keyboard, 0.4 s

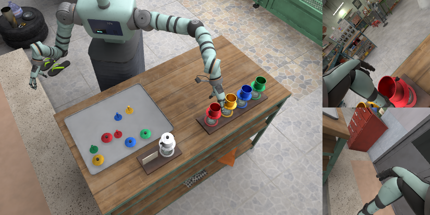R -724 1165 991, 0 100 0, -45 0 -90, 81, tips 13 -10 103, 18 89 104, 3 90 105. L 278 1023 730, 0 100 -1, -52 0 85, 60, tips 13 10 103, 13 -89 104, 5 -36 63. Base. Camera 1961, 0 82 57, 100 0 0

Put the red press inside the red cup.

R> a3 f2 s2 L> a3 s3 B 49 -50 0.3
